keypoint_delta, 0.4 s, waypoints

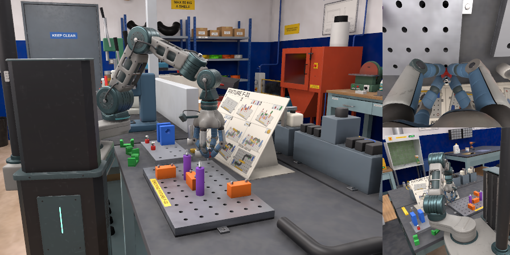R 60 336 1092, -1 100 0, 45 0 89, 13, tips 0 -16 156, 16 0 156, 0 17 157, -16 0 156. Base. Camera 401, 0 22 98, 100 1 0

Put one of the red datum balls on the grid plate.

R501507500506500511493500487t500513493i480500489m500479488r520500489 B500500500
